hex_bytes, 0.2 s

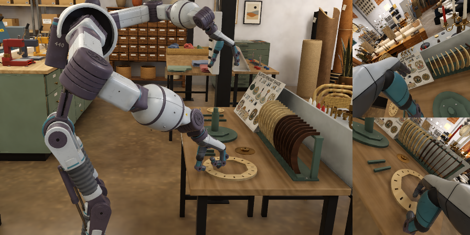R 152 603 1295, 0 100 -1, 91 1 41, 29, tips 24 24 133, 24 93 135, 9 54 93. L 253 250 1831, 0 100 0, -95 0 -30, 119, tips 22 14 152, 30 -130 154, 6 -130 154. Base. Camera 1437, 1 29 96, 100 -2 0

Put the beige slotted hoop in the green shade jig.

80480887E800800800C04800800800800800800800800800800800800800800800000800800800800800800800800800800800800
